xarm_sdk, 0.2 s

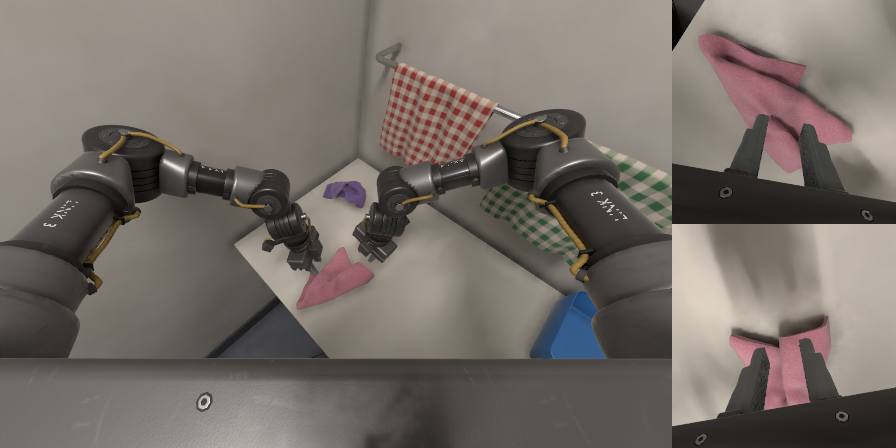R 461 -91 101, 11 10 -99, -71 -69 -14, 30. L 424 59 102, -6 -25 -97, 98 -19 -1, 31. Base. Head 0 56. Camera 122 0 759, 56 0 -83, 0 -100 0
right.set_servo_cartesian([461.2, -91.0, 100.6, -171.7, -0.2, -45.7])
right.set_gripper_position(235)
left.set_servo_cartesian([423.6, 59.2, 101.5, -179.2, 14.9, 79.3])
left.set_gripper_position(240)
base.move(0.0, 0.0, 0.0)
head.move(0.0, 56.0)

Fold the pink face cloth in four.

right.set_servo_cartesian([459.4, -93.0, 98.4, -171.7, -0.2, -45.7])
left.set_servo_cartesian([433.1, 54.3, 101.3, -180.5, 15.6, 70.4])
